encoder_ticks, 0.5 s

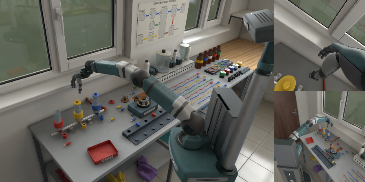R joints 39 60 43 39 17, 692 -477 234, 15 10 -98, 62 -79 1, 66, tips 15 6 125, 21 88 125, 4 88 125. Torso joints 653. Base. Camera 420 813 1025, -8 -85 -53, -100 7 5
2489,2728,2533,2489,2238,66,15,6,125,21,88,125,4,88,125,653,0,0,2048

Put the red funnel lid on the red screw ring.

2585,2750,2539,2474,2128,66,15,6,125,21,88,125,4,87,125,653,0,0,2048
